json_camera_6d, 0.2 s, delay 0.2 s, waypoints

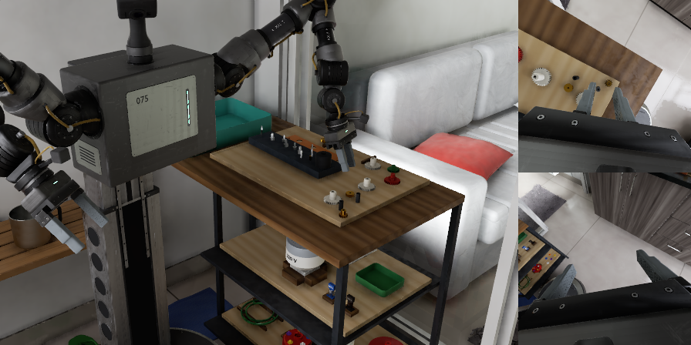R -314 110 1092, 68 72 15, -11 30 -95, 110. L 270 -22 1792, 28 93 23, -57 36 -74, 32. Base. Camera 943, 0 -90 -44
{"right": {"position": [-0.314, 0.110, 1.092], "rotation": [0.725, -0.630, -0.280, -0.107, 0.298, -0.949], "gripper": 0.110}, "left": {"position": [0.270, -0.022, 1.792], "rotation": [0.771, -0.075, -0.633, -0.571, 0.359, -0.738], "gripper": 0.032}, "base": [0.000, 0.000, 0.000]}

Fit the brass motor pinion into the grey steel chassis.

{"right": {"position": [-0.314, 0.110, 1.093], "rotation": [0.725, -0.630, -0.280, -0.107, 0.297, -0.949], "gripper": 0.110}, "left": {"position": [0.266, 0.026, 1.800], "rotation": [0.560, -0.004, -0.829, -0.799, 0.262, -0.541], "gripper": 0.032}, "base": [0.000, 0.000, 0.000]}
